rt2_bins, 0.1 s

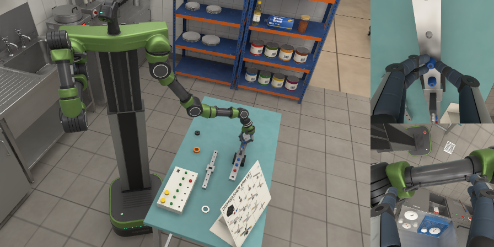R 253 -201 1659, 0 0 -100, 100 0 0, 126, tips 0 -75 146, 12 74 147, -12 74 147. L 132 808 952, 0 -3 -100, 64 77 -2, 9, tips 0 13 145, 12 -13 147, -12 -13 147. Base. Camera 1488 93 2451, -72 15 -68, 17 98 3

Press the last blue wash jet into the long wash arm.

0 128 128 128 128 128 128 0 128 128 128 128 128 128 128 128 128 128 128 126 127 126 128 255 128 128 128 128 128 128 128 128 128 128 128 128
